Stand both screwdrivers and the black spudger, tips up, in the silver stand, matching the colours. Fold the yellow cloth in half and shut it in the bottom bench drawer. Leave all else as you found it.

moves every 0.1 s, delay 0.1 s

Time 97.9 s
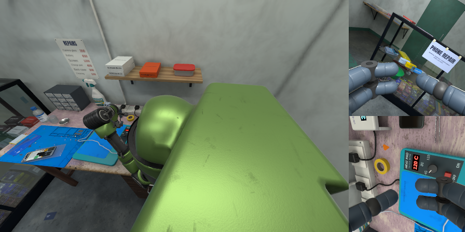C543 R414629381498589546499546411019t500481629i512518631m488518631e461654308 L359621191401502483484457589020t500519630i512482631m488482631e496661173 E419543

R532504563509509501500
R533505562509508501500
R535507561509508501500
R535508560508508502500
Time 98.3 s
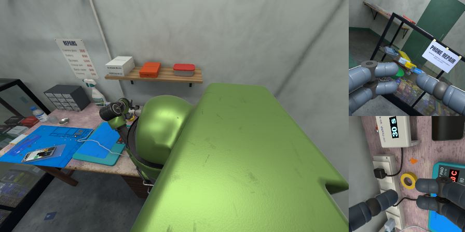C543 R424630402502584554490554417019t500481629i512518631m488518631e465653314 L359621191401502483484457589020t500519630i512482631m488482631e496661173 E419543

R536510560507508502500
R536511560505507502500
R537514559503507502500
R536517558501506503500
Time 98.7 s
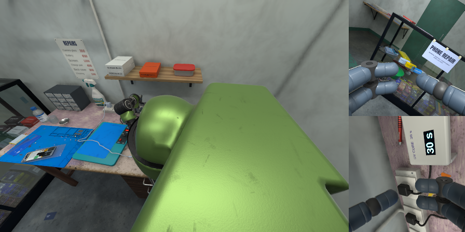C543 R436634422506580560482560422019t500481629i512518631m488518631e469652320 L359621191401502483484457589020t500519630i512482631m488482631e496661173 E419543

R536521557498506503500
R535526555493506504500
R534531551488506505500
R529534543483505505500
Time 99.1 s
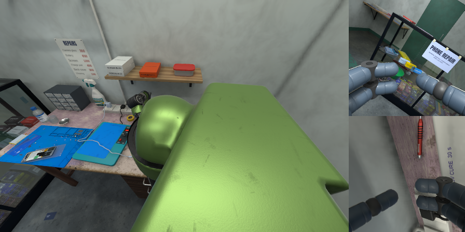C543 R447640441507581558475557422019t500481629i512518631m488518631e472649329 L359621191401502483484457589020t500519630i512482631m488482631e496661173 E419543

R524535535480504506500
R518532526477504506500
R514528518476503506500
R510524512476502505500
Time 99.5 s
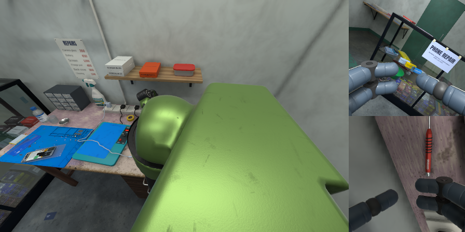C543 R455652454505592539467538414019t500481629i512518631m488518631e473641342 L359621190401502483484457589020t500519630i512482631m488482631e496661173 E419543

R509521507476501505500
R507519503476501505500
R506517500477501506500
R505515497478500506500
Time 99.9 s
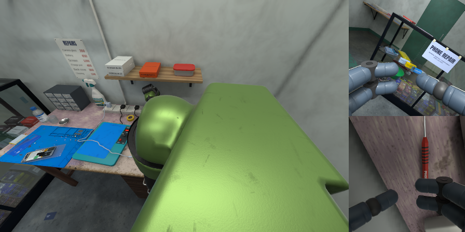C543 R458661457500599512464511407019t500481629i512518631m488518631e474630353 L359621190401502483484457589020t500519630i512482631m488482631e496661173 E419543

R504513495479499505500
R503509495483499504500
R502506495487499503500
R502503496
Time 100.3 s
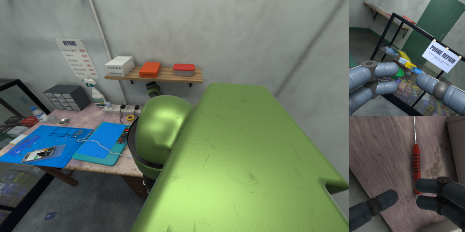C543 R459666455495599488464487408019t500481629i512518631m488518631e475618362 L359621190401502483484457589020t500519630i512482631m488482631e496661173 E419543

hold
R501499498499500501500
hold
hold
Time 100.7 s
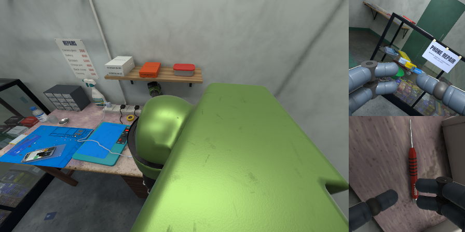C543 R459667455493598481465480408019t500481629i512518631m488518631e476615364 L359621190402502483484457589020t500519630i512482631m488482631e496661173 E419543

R500499499
R501500498
R501501496
R502502494
R503503494499500501500
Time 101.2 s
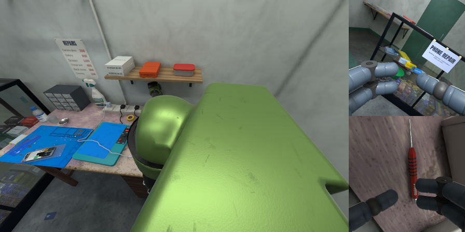C543 R460667454493598481465480408019t500481629i512518631m488518631e476615364 L359621190402502483484457589020t500519630i512482631m488482631e496661173 E419543

R503504494
R503504494
R503504493499501500500
R502504494
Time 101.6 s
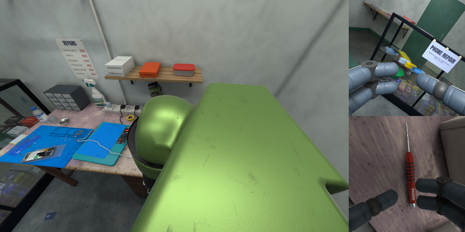C543 R460669453492598480465479409019t500481629i512518631m488518631e476617363 L359621190402502483484457589020t500519630i512482631m488482631e496661173 E419543

R502505495499500500500
R501506496
R501506496499500501500
R501506497
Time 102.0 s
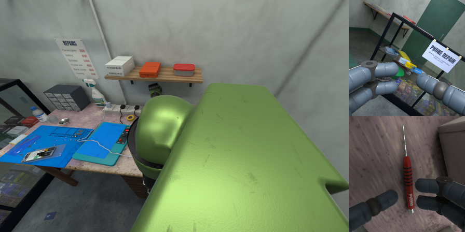C543 R461671451492598479465478409019t500481629i512518631m488518631e477619362 L359621190402502483484457589020t500519630i512482631m488482631e496661173 E419543

R501506497
R500506497
R500506497499500500500
R500506496
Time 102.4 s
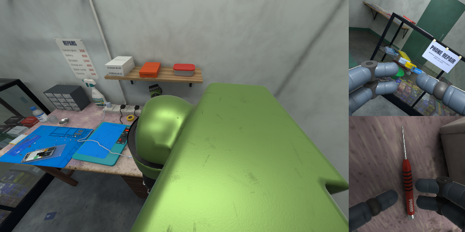C543 R461673450492597479465477409019t500481629i512518631m488518631e477620362 L359621190402502483484457589020t500519630i512482631m488482631e496661173 E419543

R500505497
R500506496
R500506497
R500507497
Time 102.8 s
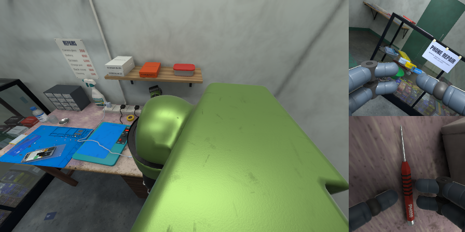C543 R460675450492597478465476409019t500481629i512518631m488518631e477620362 L359621190402502483484457589020t500519630i512482631m488482631e496661173 E419543

R501499499
hold
Rt500498502
Rt500498502
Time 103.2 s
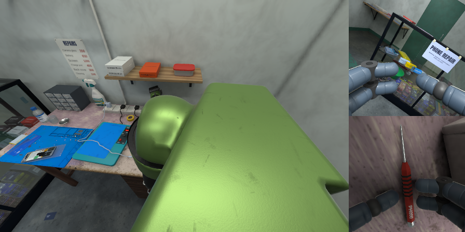C543 R460676450492597478465477409018t500482628i512518631m488518631e477620362 L359621190402502483484457589020t500519630i512482631m488482631e496661173 E419543

Rt500497502
hold
Rt500501502i500497500m500497500
Rt500504501i500495500m500495500
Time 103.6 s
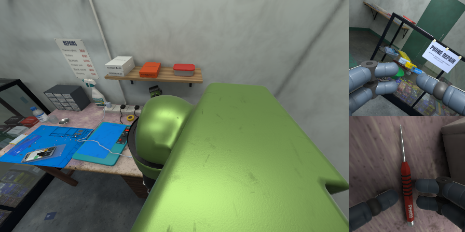C543 R460675450492597478465476409019t500482629i512518631m488518631e477620362 L359621190402502483484457589020t500519630i512482631m488482631e496661173 E419543

Rt500505500i500495500m500495500
Rt500506500i500494500m500494500
Rt500505500i500494500m500494500
Rt500505500i500494500m500494500
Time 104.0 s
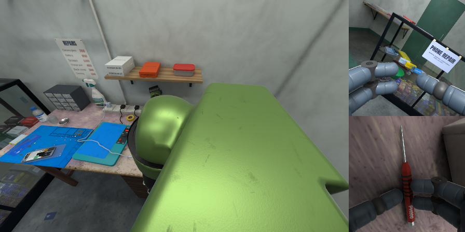C543 R460676450492597478465476410007t500488630i512512631m488512631e477620362 L359621190402502483484457589020t500519630i512482631m488482631e496661173 E419543

Rt500505500i500494500m500494500
Rt500502499i500498499m500499499
Rt500504497i500497497m500497497
hold
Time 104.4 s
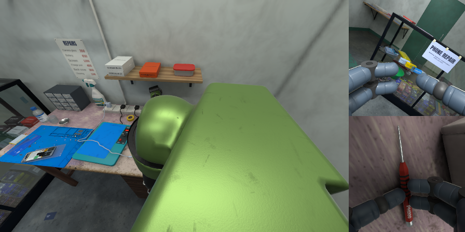C543 R460675450492597478465476409003t500489631i512510632m488510632e477620362 L359621190402502483484457589020t500519630i512482631m488482631e496661173 E419543

Rt500503497
R501500498
hold
hold
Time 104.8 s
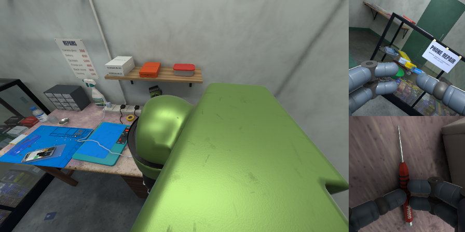C543 R460675450492597478465476409001t500491628i512509631m488509630e477620362 L359621190402502483484457589020t500519630i512482631m488482631e496661173 E419543

R500500499
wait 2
R501495500
R501490502
R501482505
